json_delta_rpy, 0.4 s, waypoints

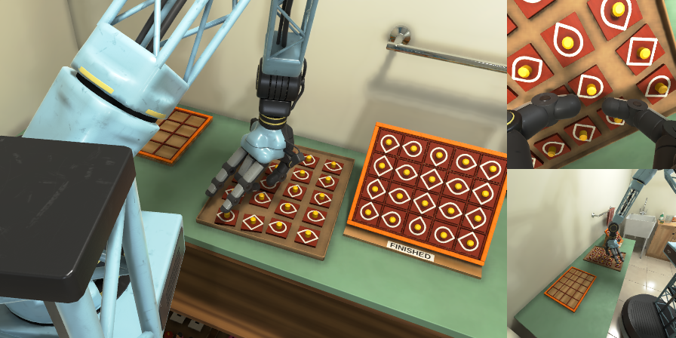R 518 -224 48, -5 6 -100, -65 76 8, 22, tips 0 -24 158, 30 125 157, 0 22 160, -30 125 157. Camera -282 -245 772, 76 4 -64, 9 -100 4

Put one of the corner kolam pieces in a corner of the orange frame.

{"arm": {"position": {"x": -1.8, "y": 2.1, "z": -23.6}, "grip": 0.08, "thumb": {"thumb_x": 0.0, "thumb_y": 5.7, "thumb_z": 0.0}, "index": {"index_x": 0.0, "index_y": -0.5, "index_z": 0.0}, "middle": {"middle_x": 0.0, "middle_y": -6.3, "middle_z": 0.0}, "ring": {"ring_x": 0.0, "ring_y": -0.7, "ring_z": 0.4}}}
